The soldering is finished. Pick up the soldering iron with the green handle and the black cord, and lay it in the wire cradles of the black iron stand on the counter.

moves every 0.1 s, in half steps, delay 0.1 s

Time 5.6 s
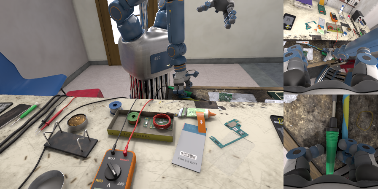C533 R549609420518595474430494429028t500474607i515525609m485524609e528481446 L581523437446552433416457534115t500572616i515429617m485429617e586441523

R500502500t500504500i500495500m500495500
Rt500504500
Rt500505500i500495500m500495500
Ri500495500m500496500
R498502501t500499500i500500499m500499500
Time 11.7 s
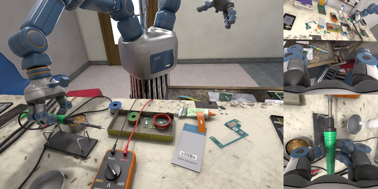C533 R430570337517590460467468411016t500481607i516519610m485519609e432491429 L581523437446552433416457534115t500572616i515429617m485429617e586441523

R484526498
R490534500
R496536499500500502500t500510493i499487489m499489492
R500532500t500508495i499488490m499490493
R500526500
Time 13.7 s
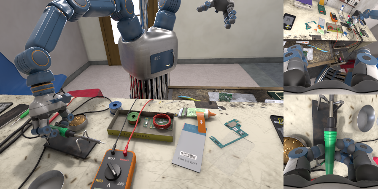C533 R427582337517590460467467411021t500477608i516520609m486519608e432501427 L581523437446552433416457534115t500572616i515429617m485429617e586441523

Rt500489499i499511500m499512501
R501490502m499511501
R503478507t500496500i499506500
R503462513
R505448515
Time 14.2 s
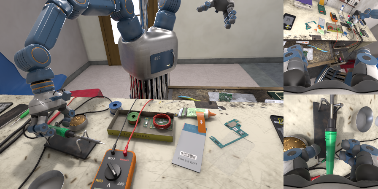C533 R427580338517590461467467411042t500466607i515531609m485531609e431499428 L581523436446552433416457534115t500572616i515429617m485429617e586441523

R504432519
R505420522
R506420526
R508428529
R508442527
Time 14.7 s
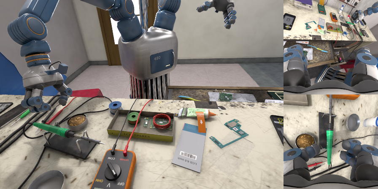C533 R429560344516590460467467412044t500466608i515532609m485532609e430481434 L581523437446552433416457534115t500572616i515429617m485429617e586441523

R507456524
R503474515
R501490506
hold
hold
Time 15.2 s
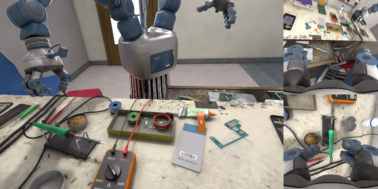C533 R430552348517590460467467411044t500466608i515532609m485532609e431471439 L581523437446552433416457534115t500572616i515429617m485429617e586441523

hold
hold
hold
hold
hold
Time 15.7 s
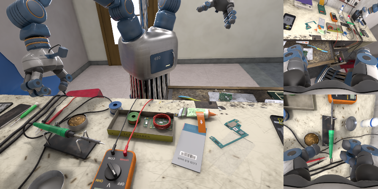C533 R430552348517590461467467411044t500466608i515532609m485532609e431471439 L581523437446552433416457534115t500572616i515429617m485429617e586441523

hold
hold
hold
hold
hold
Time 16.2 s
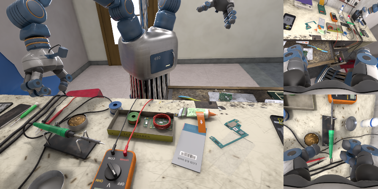C533 R430552348517590461467467411044t500466608i515532609m485532609e431471439 L581523437446552433416457534115t500572616i515429617m485429617e586441523

done
